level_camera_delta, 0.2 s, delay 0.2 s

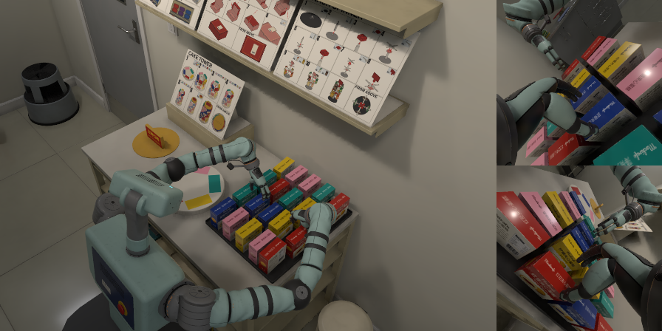R 211 1269 996, 15 98 14, -69 0 72, 60, tips 13 3 105, 18 75 106, 4 75 105. L 51 1268 1163, 0 100 0, -69 0 72, 59, tips 13 -3 105, 18 -75 106, 4 -75 105. Base. Camera 1417, 1 69 72, 100 -1 0

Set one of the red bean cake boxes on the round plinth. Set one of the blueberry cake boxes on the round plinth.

R500514499500501500501t500500500i500500500m500500500 L499514500500500500501t500500500i500500500 B500500500
